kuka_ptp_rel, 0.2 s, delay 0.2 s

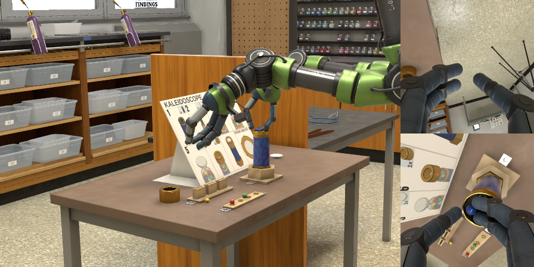R joints -7 4 93 34 -49 139, 593 -88 175, 23 18 -96, -76 -58 -29, 13, tips 0 -16 145, 12 15 147, -12 15 147. L joints 18 -22 123 -52 -61 -91, 409 423 238, 47 29 -84, -2 95 31, 14, tips 0 17 145, 12 -14 147, -12 -15 147. Torso joints 815. Base. Camera -581 1553 540, 64 -74 -19, -76 -65 -2

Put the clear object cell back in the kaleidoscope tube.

R: PTP_REL {A1 -0.03, A2 -0.06, A3 -0.12, A4 0.05, A5 0.16, A6 -0.08}
L: PTP_REL {A1 -0.03, A2 0.05, A3 -0.04, A4 -0.01, A5 -0.03, A6 0.00}
L: GRIP(14.0)
